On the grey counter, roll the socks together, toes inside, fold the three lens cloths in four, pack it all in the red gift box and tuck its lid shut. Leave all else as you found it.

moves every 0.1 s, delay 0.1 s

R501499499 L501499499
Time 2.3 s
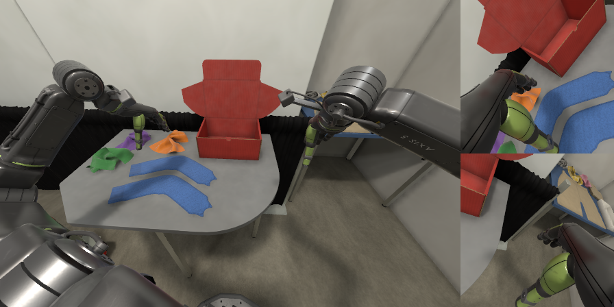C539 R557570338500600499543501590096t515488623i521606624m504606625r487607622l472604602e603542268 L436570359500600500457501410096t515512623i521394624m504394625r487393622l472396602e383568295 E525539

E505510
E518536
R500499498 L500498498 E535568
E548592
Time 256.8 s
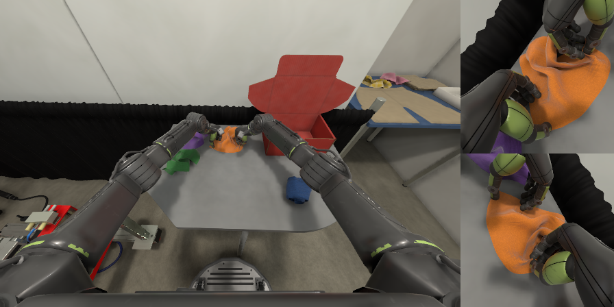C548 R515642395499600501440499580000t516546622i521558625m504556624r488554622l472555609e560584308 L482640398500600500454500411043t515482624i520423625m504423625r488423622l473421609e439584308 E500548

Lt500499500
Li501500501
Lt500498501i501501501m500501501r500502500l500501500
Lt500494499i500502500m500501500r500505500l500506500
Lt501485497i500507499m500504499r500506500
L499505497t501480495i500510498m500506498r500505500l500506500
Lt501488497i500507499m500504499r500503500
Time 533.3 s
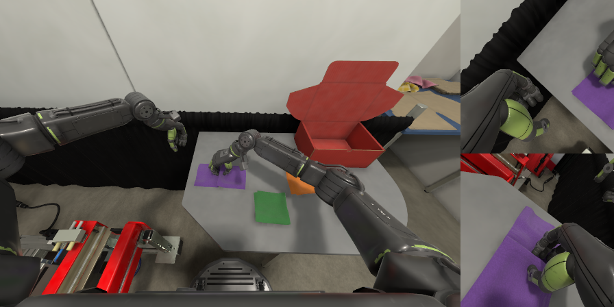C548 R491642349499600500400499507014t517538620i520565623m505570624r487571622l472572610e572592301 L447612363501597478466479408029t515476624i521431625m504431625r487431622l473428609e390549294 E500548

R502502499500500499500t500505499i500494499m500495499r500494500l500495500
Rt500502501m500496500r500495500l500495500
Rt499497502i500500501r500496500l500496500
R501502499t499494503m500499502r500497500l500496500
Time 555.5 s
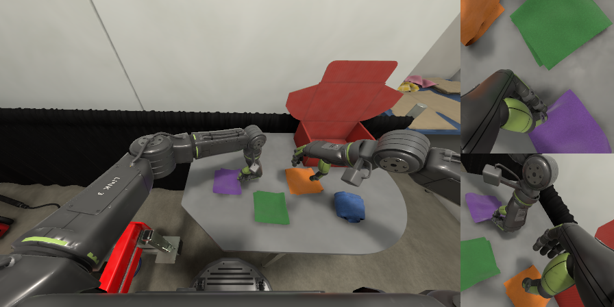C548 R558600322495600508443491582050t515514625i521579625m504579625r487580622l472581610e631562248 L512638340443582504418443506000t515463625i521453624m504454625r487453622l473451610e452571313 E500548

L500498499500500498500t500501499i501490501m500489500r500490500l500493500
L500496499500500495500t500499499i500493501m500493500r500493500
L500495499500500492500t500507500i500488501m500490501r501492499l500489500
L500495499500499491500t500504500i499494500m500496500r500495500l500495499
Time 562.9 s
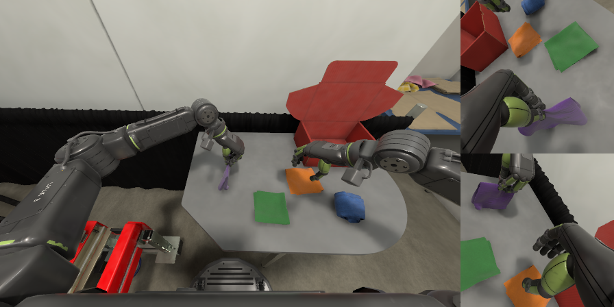C548 R559600322495600508443491582050t515514625i521579625m504579625r487580622l472581610e631562248 L499612341483599500401483501000t512460626i519448626m503448627r487453622l472451610e417569309 E500548

L493478500500500499500i501515494
L493478500500500498500
L494482500
L496486500500499499500
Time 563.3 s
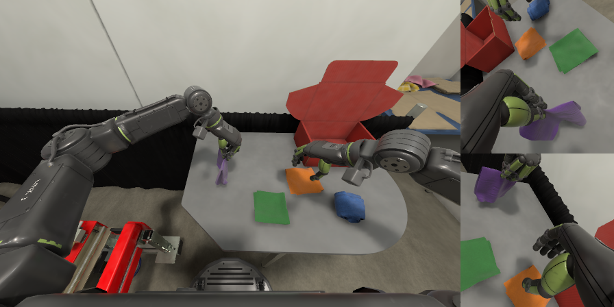C548 R559599322495600508443491582050t515514625i521579625m504579625r487580622l472581610e631562248 L496603342485599500401485501000t513459626i523449626m503448627r487453622l472451610e415564309 E500548

L498491500t504473490m502510495
hold
L499499499m501510495
hold
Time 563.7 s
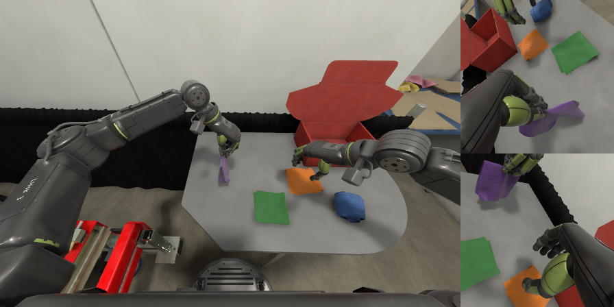C548 R559599322495600508443491582050t515514625i521579625m504579625r487580622l472581610e631562248 L496600342486599500401486500000t513459626i523449626m505448627r487453622l472451610e414562309 E500548

hold
hold
hold
hold
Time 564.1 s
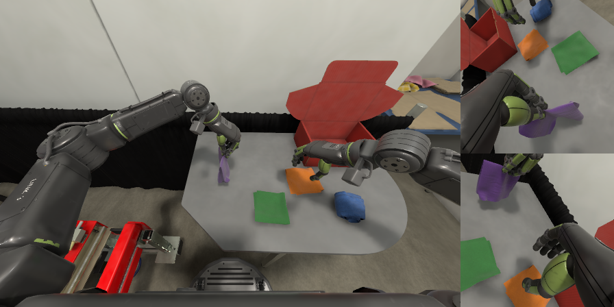C548 R559599322495600508443491582050t515514625i521579625m504579625r487580622l472581610e631562248 L496600342486599500401486500000t513459626i523449626m503448627r487453622l472451610e414562309 E500548

hold
hold
hold
hold
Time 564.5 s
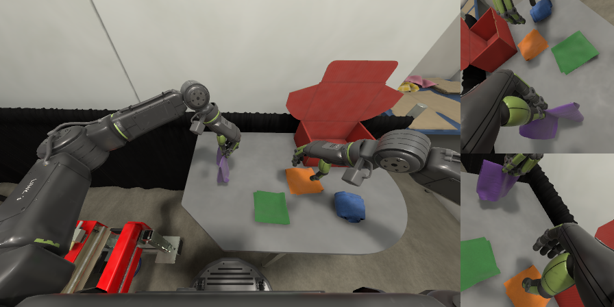C548 R559599322495600508443491582050t515514625i521579625m504579625r487580622l472581610e631562248 L496600342486599500401486500000t513459626i523449626m503448627r487453622l472451610e414562309 E500548

hold
hold
hold
hold
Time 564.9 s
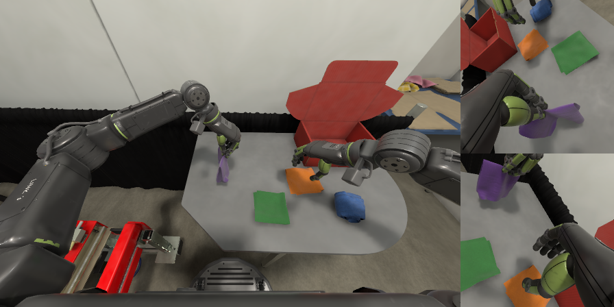C548 R559599322495600508443491582050t515514625i521579625m504579625r487580622l472581610e631562248 L496600342486599500401486500000t513459626i523449626m503448627r487453622l472451610e414562309 E500548

hold
hold
hold
hold
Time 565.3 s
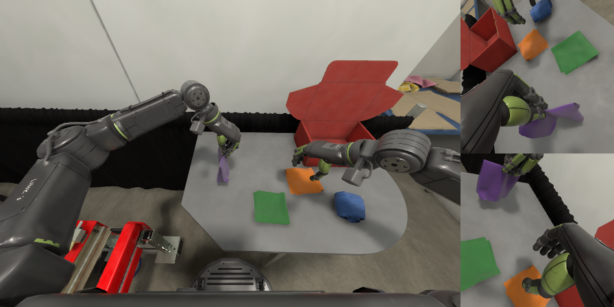C548 R559599322495600508443491582050t515514625i521579625m504579625r487580622l472581610e631562248 L496600342486599500401486500000t513459626i523449626m503448627r487453622l472451610e414562309 E500548

hold
hold
hold
hold
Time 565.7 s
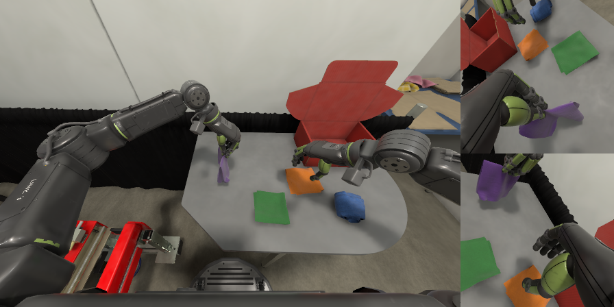C548 R559599322495600508443491582050t515514625i521579625m504579625r487580622l472581610e631562248 L496600342486599500401486500000t513459626i523449626m503448627r487453622l472451610e414562309 E500548

hold
hold
L493494499
L487488500
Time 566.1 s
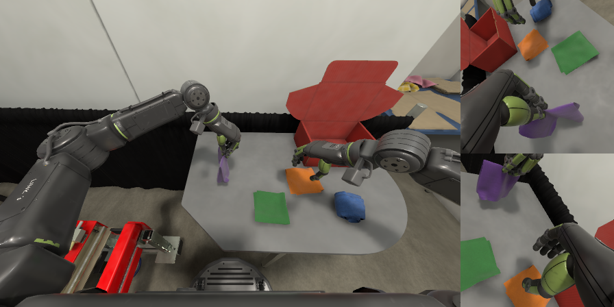C548 R559599322495600508443491582050t515514625i521579625m504579625r487580622l472581610e631562248 L496600342486599500401486500000t513459626i523449626m503448627r487453622l472451610e414562309 E500548

L480481501500500499500
L476478502
L474476502500500499500
L475477502
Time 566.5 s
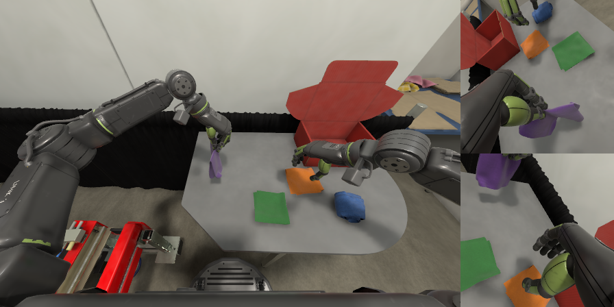C548 R559599322495600508443491582050t515514625i521579625m504579625r487580622l472581610e631562248 L486591343487599500401487500000t513459626i523449626m503448627r487453622l472451610e407559306 E500548

L475477502500500499500
L474477502500500499500
L474476502500500499500
L474477502
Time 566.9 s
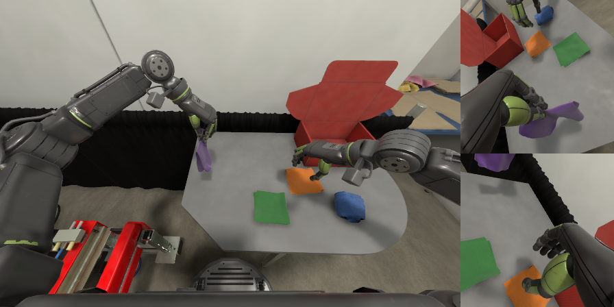C548 R559599322495600508443491582050t515514625i521579625m504579625r487580622l472581610e631562248 L475581344488599500401488500000t513459626i523449626m503448627r487453622l472451610e402555303 E500548

L475477502500500499500e489488494
L476478501
L480482501
L486487501
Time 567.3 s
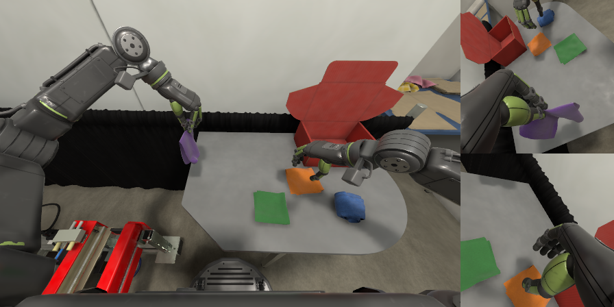C548 R559600322495600508443491582050t515514625i521579625m504579625r487580622l472581610e631562248 L466572345490599500401490500000t513459626i523449626m503448627r487453622l472451610e398551301 E500548

L493493500
hold
hold
hold
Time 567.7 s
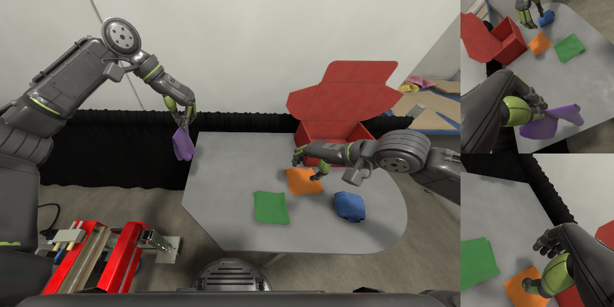C548 R559600322495600508443491582050t515514625i521579625m504579625r487580622l472581610e631562248 L464571346489599500401489500000t513459626i523449626m503448627r487453622l472451610e397551300 E500548

hold
hold
hold
hold
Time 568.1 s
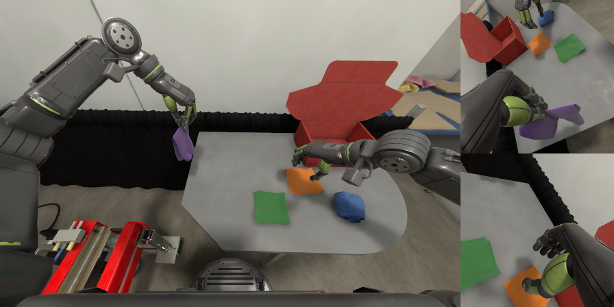C548 R559600322495600508443491582050t515514625i521579625m504579625r487580622l472581610e631562248 L464571346489599500401489500000t513459626i523449626m503448627r487453622l472451610e397551300 E500548

hold
B498497500
B492488500
L501499497 B483476500
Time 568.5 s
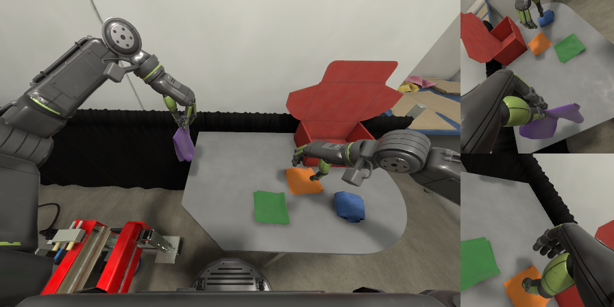C548 R559600322495600508443491582050t515514625i521579625m504579625r487580622l472581610e631562248 L464571346490599500401490500000t513459626i523449626m503448627r487453622l472451610e398551300 E500548

B474465499
B468457499
B466453499
L500499500 B467454499
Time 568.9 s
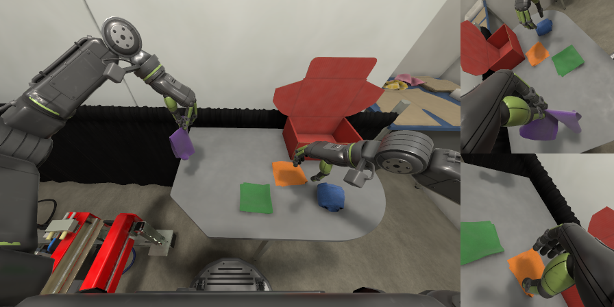C548 R559599321495600508443491582050t515514625i521579625m504579625r487580622l472581610e629561249 L465571345489599500401489500000t513459626i523449626m503448627r487453622l472451610e395550302 E500548

B470459499
B477468499
B485480500
L495501502500500499500 B494491500
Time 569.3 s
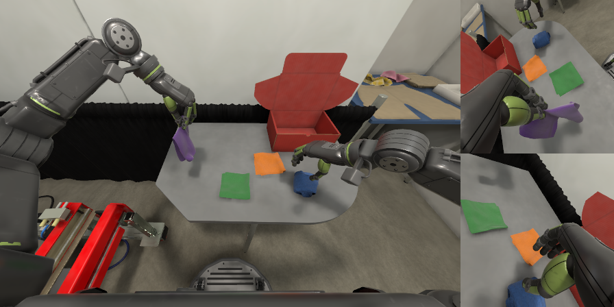C548 R558600322495600508443490582050t515514625i521579625m504579625r487580622l472581610e628562251 L463571346489599500401489500000t513459626i523449626m503448627r487453622l472451610e394551302 E500548

B499493500
B501486500
B501473500
B500461500
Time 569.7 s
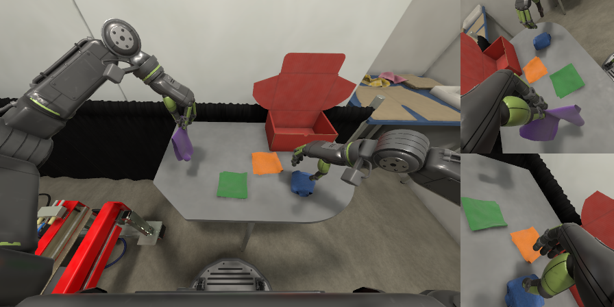C548 R559599322496600508443491582050t515514625i521579625m504579625r487580622l472581610e632562248 L465572346490600500400490500000t513459626i523449626m503448627r487453622l472451610e398551300 E500548

B499453500
L505497497 B500447500
B500444501
B500443501
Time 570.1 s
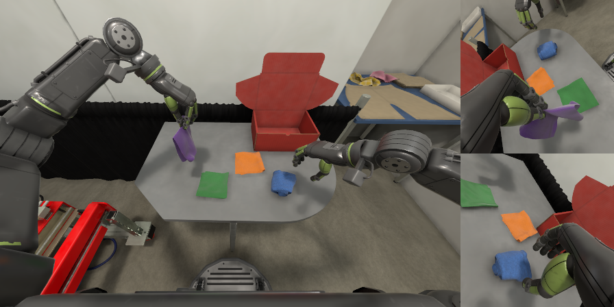C548 R559600322495600508443491582050t515514625i521579625m504579625r487580622l472581610e628562248 L464571346489599500401489500000t513459626i523449626m503448627r487453622l472451610e394551301 E500548

B500444501
B500448500
B500453500
B500462500
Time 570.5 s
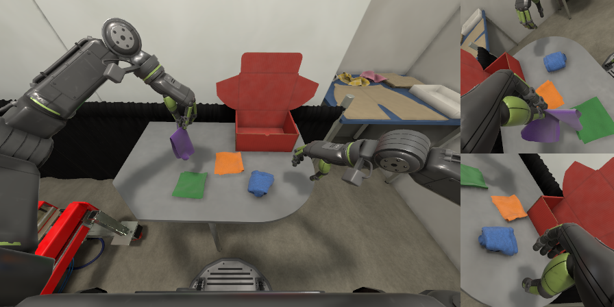C548 R558600322495600508443491582050t515514625i521579625m504579625r487580622l472581610e630562248 L464571346489599500401489500000t513459626i523449626m503448627r487453622l472451610e396551300 E500548

R496498499500500499500 B500471500
B500483500
hold
hold
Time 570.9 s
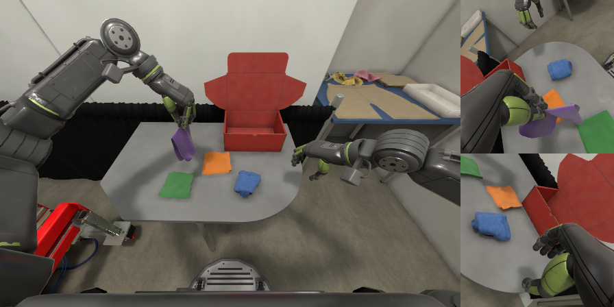C548 R558600322495600508443491582050t515514625i521579625m504579625r487580622l472581610e629563249 L463571346489599500401489500000t513459626i523449626m503448627r487453622l472451610e395551300 E500548

hold
hold
hold
hold
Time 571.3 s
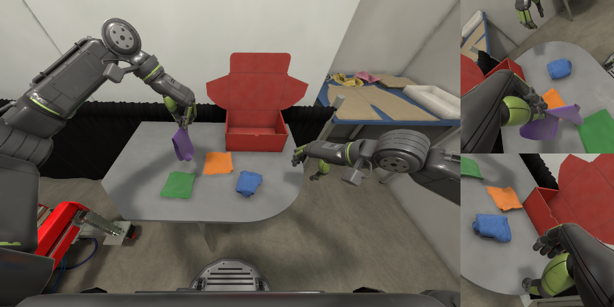C548 R559599322496600508443491582050t515514625i521579625m504579625r487580622l472581610e632562249 L464571346490599500401490500000t513459626i523449626m503448627r487453622l472451610e398551300 E500548

hold
hold
hold
hold
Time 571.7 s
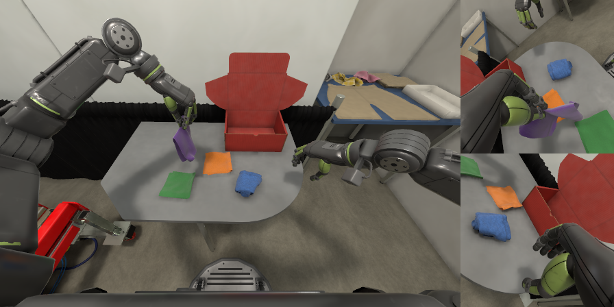C548 R559600322495600508443491582050t515514625i521579625m504579625r487580622l472581610e631562248 L464571346490599500401490500000t513459626i523449626m503448627r487453622l472451610e397551300 E500548

hold
hold
hold
hold
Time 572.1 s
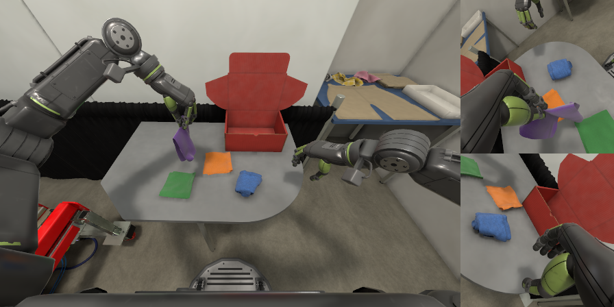C548 R559600322495600508443491582050t515514625i521579625m504579625r487580622l472581610e631562248 L464571346490599500401490500000t513459626i523449626m503448627r487453622l472451610e397551300 E500548

hold
hold
hold
hold
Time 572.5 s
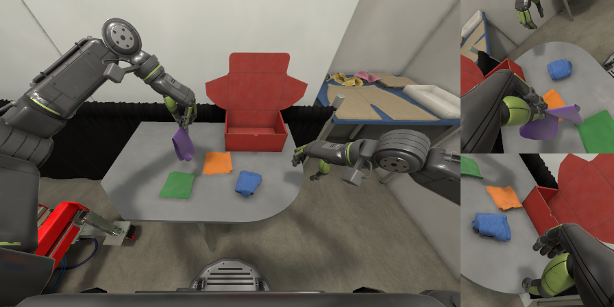C548 R559600322495600508443491582050t515514625i521579625m504579625r487580622l472581610e631562248 L464571346490599500401490500000t513459626i523449626m503448627r487453622l472451610e397551300 E500548

hold
hold
hold
hold
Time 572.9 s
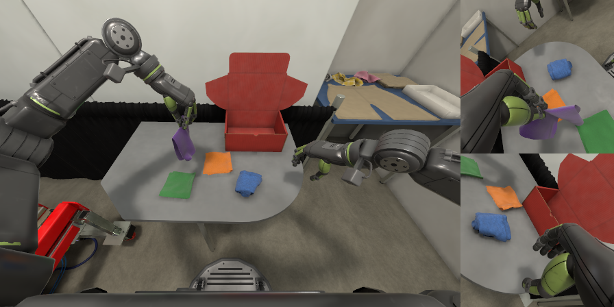C548 R559600322495600508443491582050t515514625i521579625m504579625r487580622l472581610e631562248 L464571346490599500401490500000t513459626i523449626m503448627r487453622l472451610e397551300 E500548

hold
hold
B501499500
B505494500
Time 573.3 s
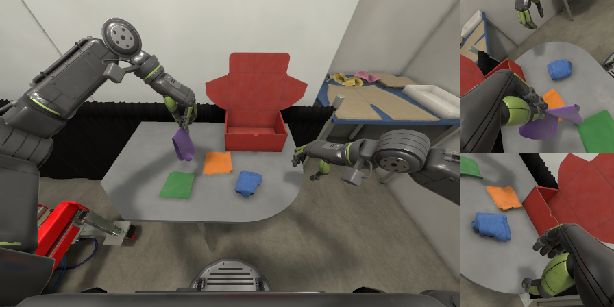C548 R559600322495600508443491582050t515514625i521579625m504579625r487580622l472581610e631562249 L464571346490599500401490500000t513459626i523449626m503448627r487453622l472451610e397551300 E500548

B513485500
B522474500
B530465500
B536458499
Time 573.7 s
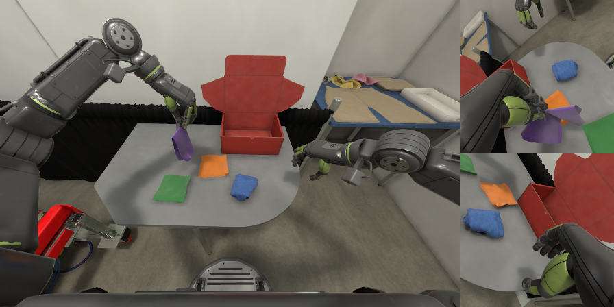C548 R560599322496600508443491582050t515514625i521579625m504579625r487580622l472581610e633562249 L465571346490599500400490500000t513459626i523449626m503448627r487453622l472451610e399551302 E500548

B539454499
B540453500
B540453500
B536457499
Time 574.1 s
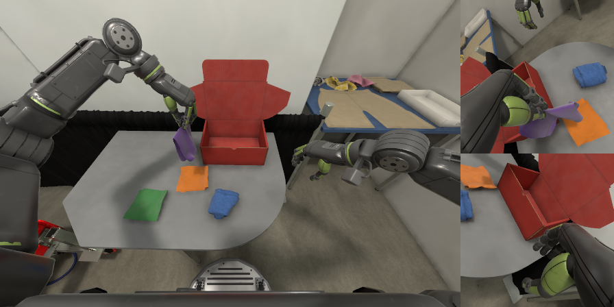C548 R559600322495600507443491582050t515514625i521579625m504579625r487580622l472581610e628562246 L464571346489599500401489500000t513459626i523449626m503448627r487453622l472451610e394551298 E500548

B532463499
B525471500
B518479500
B508490500
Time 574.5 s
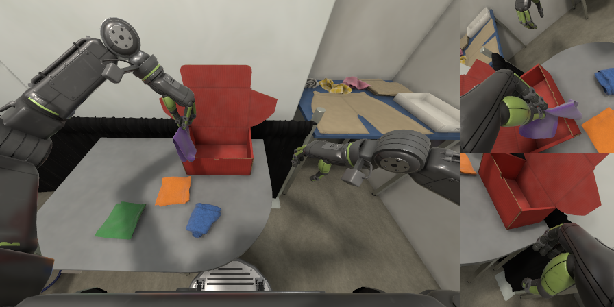C548 R558600321495600507443491582050t515514625i521579625m504579625r487580622l472581610e630562247 L463571345489599500401489500000t513459626i523449626m503448627r487453622l472451610e395551299 E500548

hold
hold
hold
hold
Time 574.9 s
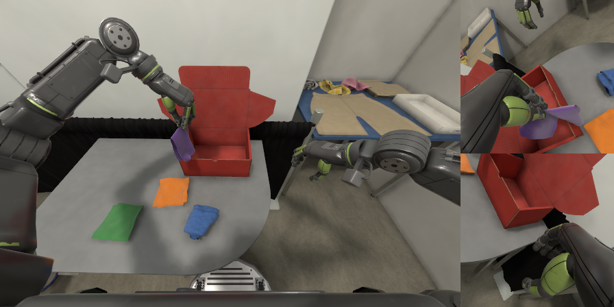C548 R558599322496600508443491582050t515514625i521579625m504579625r487580622l472581610e632562249 L464571345490599500401490500000t513459626i523449626m503448627r487453622l472451610e397551300 E500548

hold
hold
hold
hold
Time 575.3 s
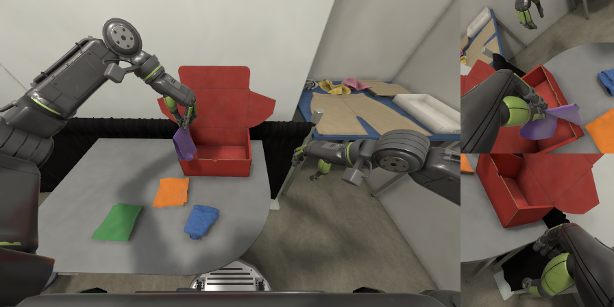C548 R559600322495600507443491582050t515514625i521579625m504579625r487580622l472581610e631562248 L464571346489599500401489500000t513459626i523449626m503448627r487453622l472451610e397551300 E500548

hold
hold
hold
hold
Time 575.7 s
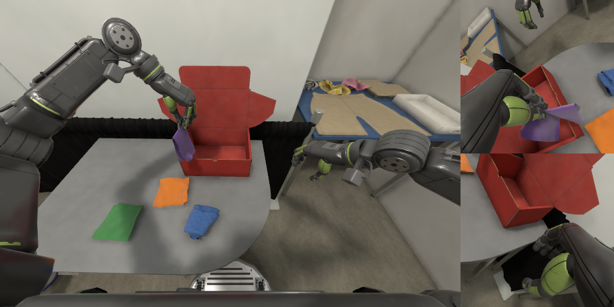C548 R559600322495600508443491582050t515514625i521579625m504579625r487580622l472581610e631562248 L464571346490599500401490500000t513459626i523449626m503448627r487453622l472451610e397551300 E500548

hold
hold
hold
hold
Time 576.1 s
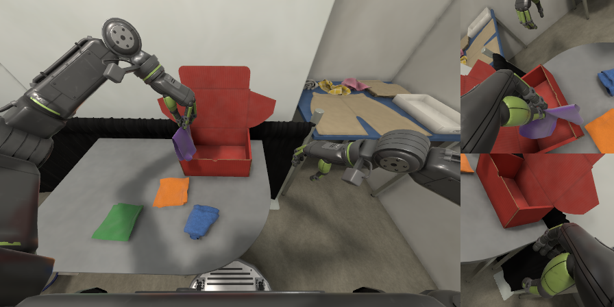C548 R559600322495600508443491582050t515514625i521579625m504579625r487580622l472581610e631562248 L464571346490599500401490500000t513459626i523449626m503448627r487453622l472451610e397551300 E500548

hold
hold
hold
hold
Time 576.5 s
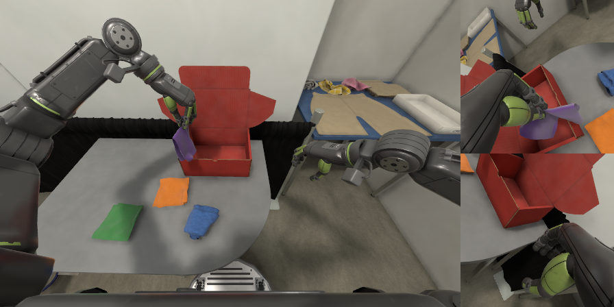C548 R559600322495600508443491582050t515514625i521579625m504579625r487580622l472581610e631562248 L464571346490599500401490500000t513459626i523449626m503448627r487453622l472451610e397551300 E500548

hold
hold
hold
L499499500
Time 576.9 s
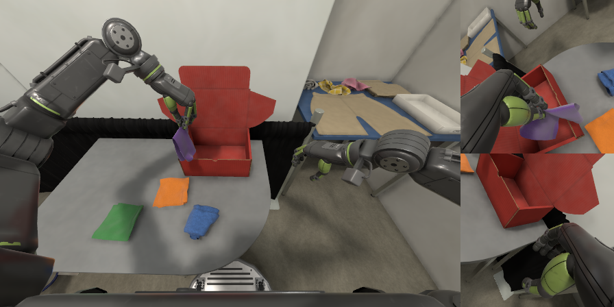C548 R559600322495600508443491582050t515514625i521579625m504579625r487580622l472581610e631562248 L464571346490599500401490500000t513459626i523449626m503448627r487453622l472451610e397551300 E500548

L497499506
L495500513
L493500520
L491500524
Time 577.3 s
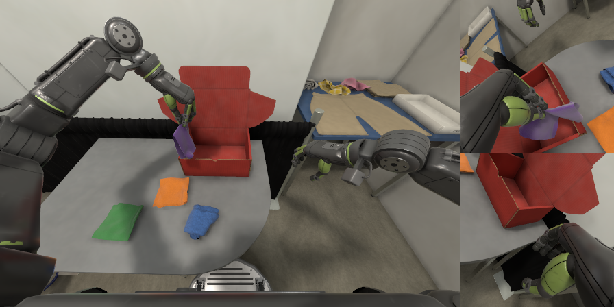C548 R559600322495600508443491582050t515514625i521579625m504579625r487580622l472581610e631562249 L463571350490599500401490500000t513459626i523449626m503448627r487453622l472451610e398551301 E500548

L492501524500501500500
L493502523
L494504522
L495507521501501500500
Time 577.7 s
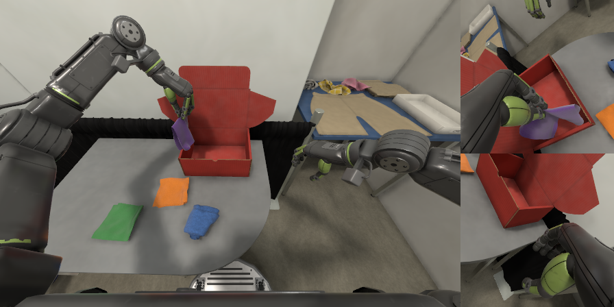C548 R559600322495600508443491582050t515514625i521579625m504579625r487580622l472581610e631562248 L460572362490599500401490501000t513459626i523449626m503448627r487453622l472451610e406549306 E500548

L496514519
L497520517500501500500
L497523512500501501500
L498524506
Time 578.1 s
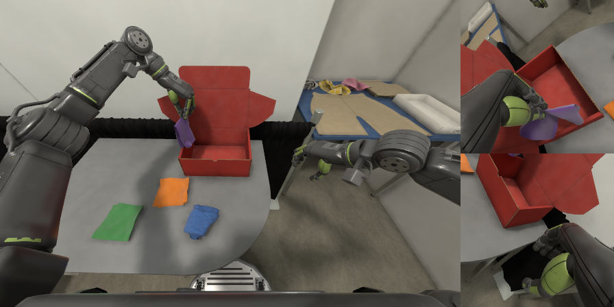C548 R559600322495600508443491582050t515514625i521579625m504579625r487580622l472581610e631562248 L459580370489599500401490503000t513459626i523449626m503448627r487453622l472451610e412552308 E500548

L499524501e497509498
L499524499
L498524498501500501500
L499526498
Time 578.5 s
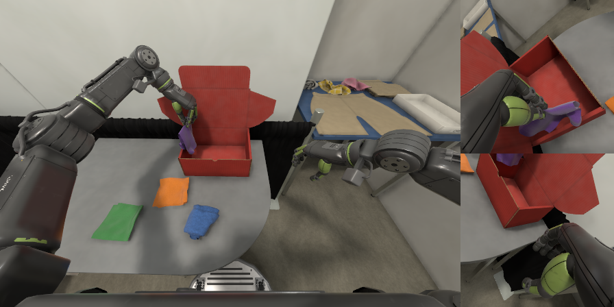C548 R559599322495600508443491582050t515514625i521579625m504579625r487580622l472581610e631562248 L458590370489599500401489503000t513459626i523449626m503448627r487453622l472451610e411555308 E500548

L499527499500500501500
L499527499500500501500
L500521499500500501500
L500514498
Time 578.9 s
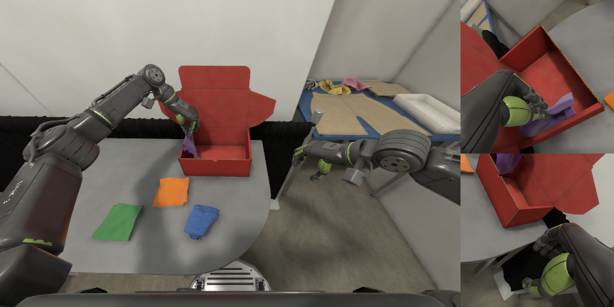C548 R559599322495600508443491582050t515514625i521579625m504579625r487580622l472581610e631562248 L458602370487599500401487503000t513459626i523449626m503448627r487453622l472451610e410562307 E500548

L500507498501500501500
hold
L499499499500500500500
hold
